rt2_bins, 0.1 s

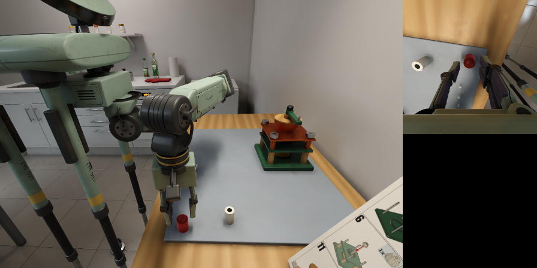R 469 -315 74, 0 0 -100, -99 -15 0, 42. Base. Camera 551 -617 429, -7 89 -45, 100 6 -4

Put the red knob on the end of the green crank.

0 128 128 122 128 128 128 165 128 128 128
